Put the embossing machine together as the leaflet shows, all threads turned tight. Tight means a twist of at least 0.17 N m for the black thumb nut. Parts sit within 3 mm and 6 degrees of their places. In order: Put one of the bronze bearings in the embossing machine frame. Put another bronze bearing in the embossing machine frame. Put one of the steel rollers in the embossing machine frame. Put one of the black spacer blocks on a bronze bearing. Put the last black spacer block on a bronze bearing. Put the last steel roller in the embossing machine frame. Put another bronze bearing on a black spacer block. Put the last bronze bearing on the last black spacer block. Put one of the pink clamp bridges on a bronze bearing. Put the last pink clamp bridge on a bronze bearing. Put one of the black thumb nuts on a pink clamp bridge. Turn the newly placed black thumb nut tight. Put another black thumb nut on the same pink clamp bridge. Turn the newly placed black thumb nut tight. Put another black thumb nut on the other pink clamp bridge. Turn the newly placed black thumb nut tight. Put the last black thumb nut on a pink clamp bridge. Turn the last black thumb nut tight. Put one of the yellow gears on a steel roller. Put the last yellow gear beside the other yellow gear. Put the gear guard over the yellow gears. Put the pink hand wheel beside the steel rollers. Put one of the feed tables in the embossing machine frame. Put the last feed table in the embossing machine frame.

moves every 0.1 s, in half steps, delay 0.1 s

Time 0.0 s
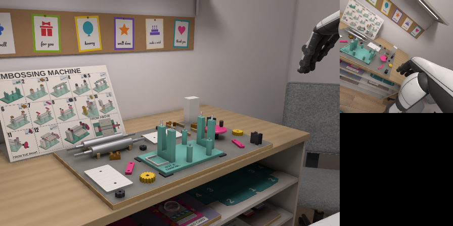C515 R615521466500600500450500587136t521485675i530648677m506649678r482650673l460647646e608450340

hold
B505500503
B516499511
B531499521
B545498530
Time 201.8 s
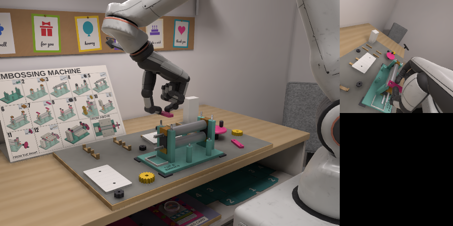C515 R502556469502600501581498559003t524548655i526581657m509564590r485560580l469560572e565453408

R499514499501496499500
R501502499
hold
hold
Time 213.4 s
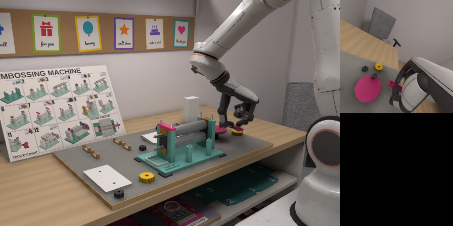C515 R562576508503600501593496537003t525548655i526582657m509563591r486559581l469559573e580462417

R471402487499480499500
R464408482497480500500m500501500r500502499
R443430475499480501500
R426460466499480501500
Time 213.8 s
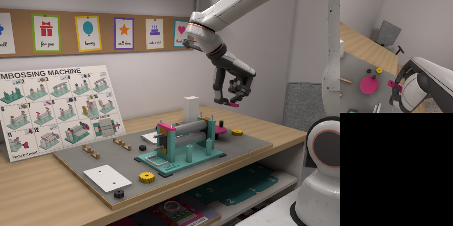C515 R554555505503600502586497551003t525548655i526582657m509564589r486561580l469559572e586459405

R419500464500482500500
R424528467500482500500
R444542476499486501500
R469542485497492503500
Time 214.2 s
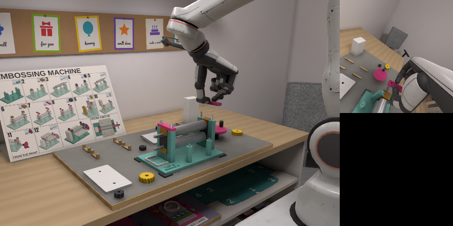C515 R538555497504600502578496562003t525548655i526582657m509564589r486561580l469559572e585459404

R489528494
hold
hold
hold
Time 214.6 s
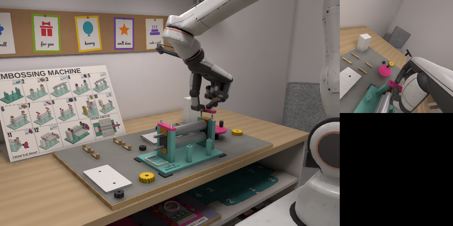C515 R535560496503600501577497564003t525548655i526582657m509564589r486561580l469559572e583460406

R501500499503500503500
R503502497507502507500
R503504497507504507500
R503506497
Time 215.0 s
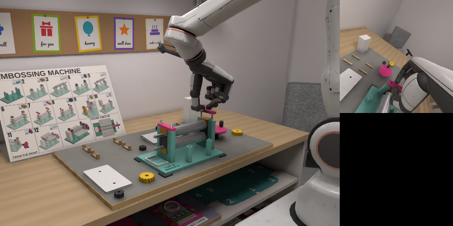C515 R535561496499600504578498563003t525548655i526582657m509564589r486561580l469559572e584459404

R501508499
R501508499
R503508500
R501508501501500499500
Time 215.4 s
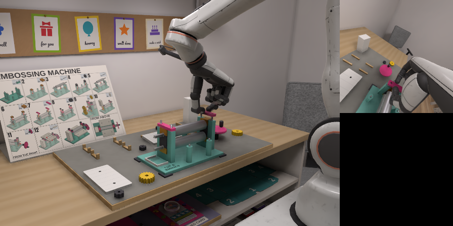C515 R535563496499600505578498562003t525548655i526582657m509564589r486561580l469559572e584459404

R500508500
R501510499
R501510499
R501508499
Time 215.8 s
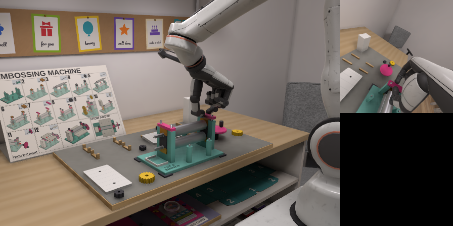C515 R535565496499600506578497562003t525548655i526582657m509564589r486561580l469559572e583459405

R501506499
R503502500
hold
hold
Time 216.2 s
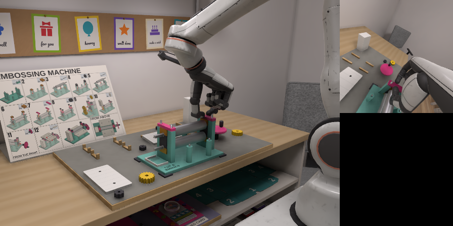C515 R535566496499600506578497562003t525548655i526582657m509564589r486561580l469559572e583460405

hold
Rt500503499i500497499
Rt499500500i500499500
Rt500499500i500501500
Rt500498500i500502500
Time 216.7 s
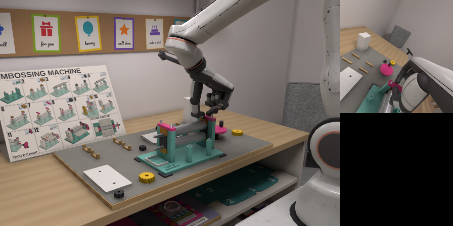C515 R535566496499600506578497562004t524548655i526582657m509564589r486561580l469559572e583460405

Rt501497500i500503500
Rt500497500i499504500m500500501r500500501l500500501
Rt500494500i499508500m500499507r500500504l500499502
Rt500496500m500497510r500499506l501497507
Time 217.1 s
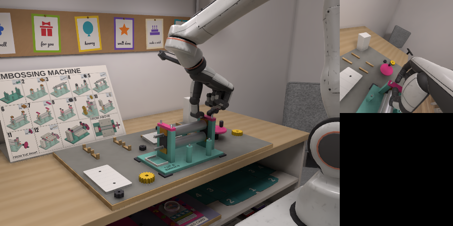C515 R535566496499600506578497562008t525545655i525585657m509564590r486561580l469559573e583460405

Rm500498511r500498505l501498505
Rm500500508r500495506l501498508
Rm500501506r500496506
Ri500500499l501499505
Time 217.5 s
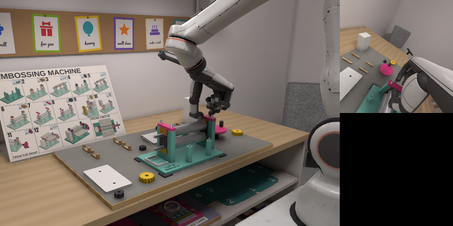C515 R535566496499600506578497562014t525541655i525591657m509562603r486557588l469556581e583460405

Rm500500502r500500503
Rr500501502
Rr500501502
Rr500501502
R500488500
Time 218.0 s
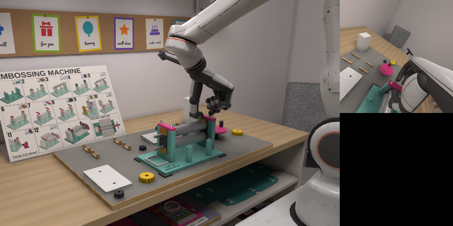C515 R535566496499600506578497562014t525541655i525592656m509562605r486557593l470555584e583460405

R500470500
R501454499
R503448500
R503458500
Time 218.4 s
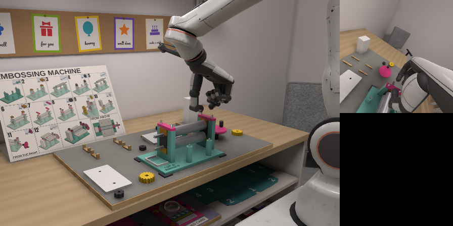C515 R535559496499600506578497562014t525541655i525592656m509562605r486557594l470555584e585459404

R501480499
hold
hold
hold
hold
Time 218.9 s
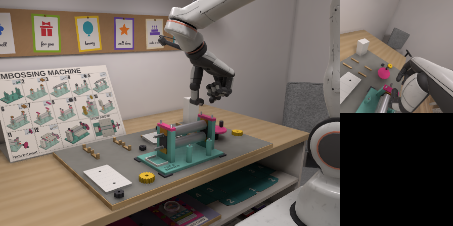C515 R535555496499600506578497562014t525541655i525592656m509562605r486557594l470555584e586459402

Ri500500501
Rt500496505i499506508m499500506
Rt500482517i497524519m498502527
Rt498461522i504542521m498531559
Rt500454515i507542512m498578564
Rt499464504i506528501m501575542
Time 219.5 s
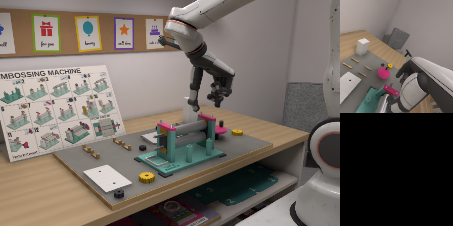C515 R535555496499600506578497562066t524513676i525627679m507575652r486557594l470555584e586459402

Rt498482498i506510499m502549512
Rt497491498i504507498m502522500
hold
hold
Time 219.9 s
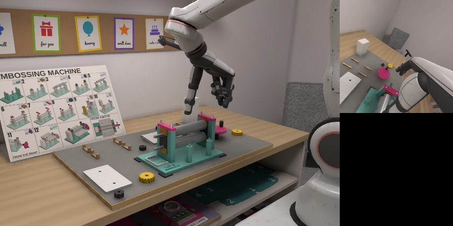C515 R535555496499600506578497562136t521485675i533645678m509645678r486557594l470555584e586459402

hold
R491498514500488500500t500503501i501501500m500497500
R481496526500478500500t500508502i501495500m500492500
R477494531500472500500t500511501i501491499m500488500
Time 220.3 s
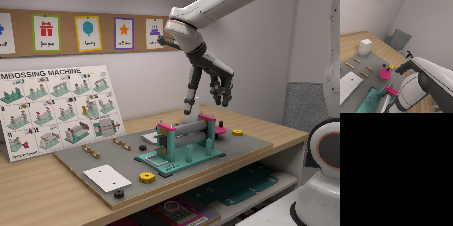C515 R533555498499600506574497567136t521486676i533644679m509647678r486557594l470555584e586459403

R477494528500472500500t500512501i500491499m500488500
R477494531500472500500t500510500i500492499m500488500
R477496531500472500500t500510500i500489500m500488500
R477496531501472501500t500510500i500488500m500488500
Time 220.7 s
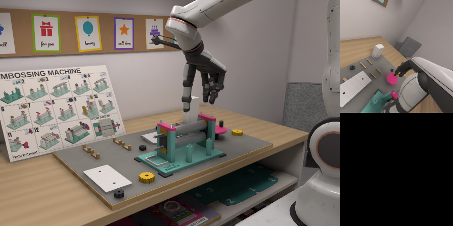C515 R528554505499600504558497581110t521500677i534631678m508631678r486557594l470555584e585459404

R477494531501472501500t500510500i500488500m500488500
R477494531501470501500t500510500i500488500m500488500
R475496529501470501500t500509500i500488500m500488500
R477496528501472501500t500509500i500488500m500488500
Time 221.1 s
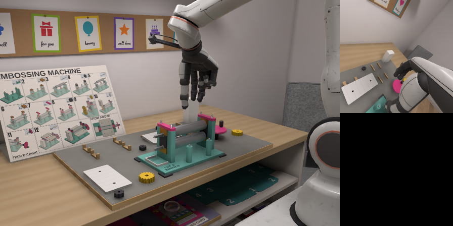C515 R522554511498600503539498592082t521512677i534615678m508616678r486557594l470555584e584459405

R478496529501472501500t500509500i500488500m501488500
R477496531501472501500t500510500i500488500m501488500
R477496531501472501500t500510500i500488500m500488500
R477498531501472501500t500511500i500489500m500488500
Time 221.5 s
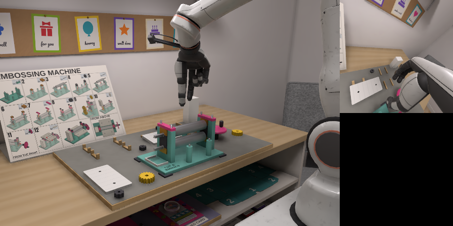C515 R517553518498600502518498598055t521524677i534600678m509601678r486557594l470555584e583460408

R477498531501472501500t500511500i500495500m500494500
R477502531501472501500t500512500i500496500m500496500
R477506531501472501500t500502499m500498499
R480510528501472501500t500505498i500495499m500496499r500500498l500500499
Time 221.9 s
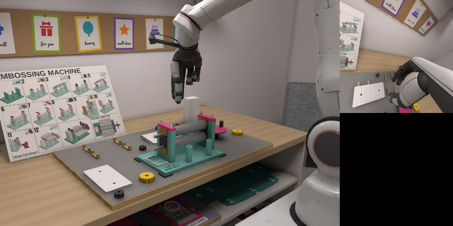C515 R511554525498600501497498600033t521537677i534592678m509592678r486557594l470555584e581461412

R478512526501470501500t500504500i500499500m500499500r499500500l500500501
R480516525501472501500t500505500i500499500m500499500r500500499l501500500
R480518525501472501500t501508499i499497499m500497499r500501497l501501498
R481520524501472501500t500501500i500501500m500501500r500500501l501500500
